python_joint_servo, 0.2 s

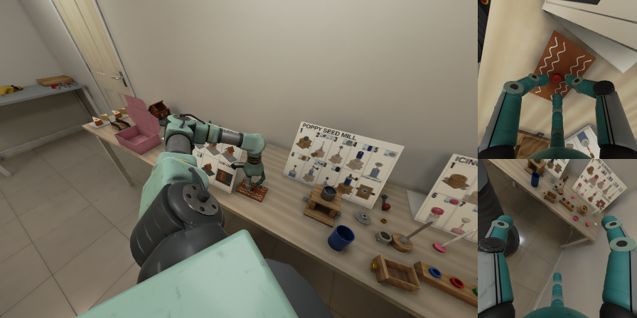R joints 74 130 -46 127 -56 79 -148, 235 -399 1253, 59 48 -65, 63 -78 0, 142, tips 0 -82 147, 71 41 147, -71 41 147. L joints 46 82 -66 103 104 -86 -40, 362 504 853, 0 0 -100, -6 100 0, 32, tips 0 24 146, 21 -12 147, -21 -12 147. Torso joints 403. Base. Head 62 40. Camera 62 75 1447, 36 68 -64, 88 -47 0
right.servo_j([1.298, 2.276, -0.802, 2.214, -0.984, 1.378, -2.579])
right.gripper.move(0.142)
right.move_thumb(0.000, -0.082, 0.147)
right.move_index(0.071, 0.041, 0.147)
right.move_middle(-0.071, 0.041, 0.147)
left.servo_j([0.800, 1.425, -1.152, 1.799, 1.820, -1.493, -0.697])
left.gripper.move(0.032)
left.move_thumb(0.000, 0.024, 0.146)
left.move_index(0.021, -0.012, 0.147)
left.move_middle(-0.021, -0.012, 0.147)
torso.move(0.403)
base.move(0.000, 0.000, 0.000)
head.move(1.083, 0.700)

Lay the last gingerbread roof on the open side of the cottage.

left.servo_j([0.772, 1.395, -1.165, 1.771, 1.777, -1.459, -0.703])
left.move_index(0.020, -0.011, 0.146)
left.move_middle(-0.020, -0.011, 0.146)
